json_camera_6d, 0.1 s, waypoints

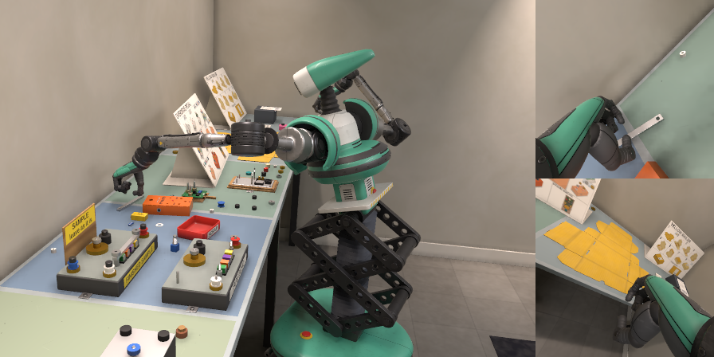R 261 -290 2422, -4 95 32, -94 -15 30, 16, tips 17 25 107, 17 68 108, 6 43 74, -10 40 66, -22 39 60. L -450 57 1721, -5 94 33, 94 16 -30, 11, tips 17 -28 106, 17 -66 108, 7 -43 74, -10 -41 66, -22 -39 60. Base. Camera 663, 5 -94 -33
{"right": {"position": [0.261, -0.290, 2.422], "rotation": [-0.334, 0.291, -0.896, -0.942, -0.146, 0.304], "gripper": 0.016, "thumb": [0.017, 0.025, 0.107], "index": [0.017, 0.068, 0.108], "middle": [0.006, 0.043, 0.074], "ring": [-0.010, 0.040, 0.066], "little": [-0.022, 0.039, 0.060]}, "left": {"position": [-0.450, 0.057, 1.721], "rotation": [0.338, -0.293, 0.894, 0.940, 0.158, -0.304], "gripper": 0.011, "thumb": [0.017, -0.028, 0.106], "index": [0.017, -0.066, 0.108], "middle": [0.007, -0.043, 0.074], "ring": [-0.010, -0.041, 0.066], "little": [-0.022, -0.039, 0.060]}, "base": [0.000, 0.000, 0.000]}

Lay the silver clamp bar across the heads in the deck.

{"right": {"position": [0.261, -0.290, 2.422], "rotation": [-0.334, 0.291, -0.896, -0.942, -0.146, 0.304], "gripper": 0.016, "thumb": [0.018, 0.024, 0.107], "index": [0.017, 0.068, 0.108], "middle": [0.006, 0.044, 0.073], "ring": [-0.010, 0.041, 0.064], "little": [-0.021, 0.039, 0.059]}, "left": {"position": [-0.449, 0.081, 1.727], "rotation": [0.338, -0.293, 0.894, 0.940, 0.157, -0.304], "gripper": 0.011, "thumb": [0.018, -0.028, 0.106], "index": [0.017, -0.066, 0.108], "middle": [0.007, -0.043, 0.074], "ring": [-0.010, -0.041, 0.066], "little": [-0.021, -0.038, 0.060]}, "base": [0.000, 0.000, -0.001]}
